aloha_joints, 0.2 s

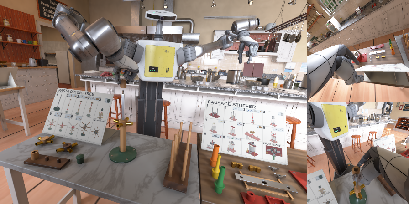R joints 91 69 -106 84 -29 92 105, 483 -273 380, -55 -15 -82, -26 97 0, 12, tips 15 31 134, 16 70 135, 7 48 68, -11 47 60. L joints 92 122 -75 122 -79 65 -156, 427 421 504, 0 0 -100, -100 0 0, 24, tips 14 -23 134, 17 -78 135, 7 -47 80, -11 -43 71. Torso joints 793. Base. Camera 1129 -313 471, -93 26 -27, 26 97 6
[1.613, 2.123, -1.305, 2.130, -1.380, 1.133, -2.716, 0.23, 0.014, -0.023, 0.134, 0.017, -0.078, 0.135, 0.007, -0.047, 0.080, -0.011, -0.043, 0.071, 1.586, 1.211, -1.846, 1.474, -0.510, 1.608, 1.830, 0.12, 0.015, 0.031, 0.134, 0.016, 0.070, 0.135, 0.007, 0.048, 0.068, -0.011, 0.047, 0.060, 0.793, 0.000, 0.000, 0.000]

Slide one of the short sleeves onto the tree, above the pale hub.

[1.613, 2.122, -1.305, 2.130, -1.380, 1.133, -2.716, 0.23, 0.014, -0.023, 0.134, 0.016, -0.079, 0.135, 0.007, -0.047, 0.081, -0.011, -0.043, 0.071, 1.586, 1.211, -1.846, 1.474, -0.510, 1.608, 1.829, 0.00, 0.016, 0.041, 0.131, 0.017, 0.060, 0.132, 0.007, 0.048, 0.067, -0.011, 0.047, 0.060, 0.793, 0.000, 0.000, 0.000]
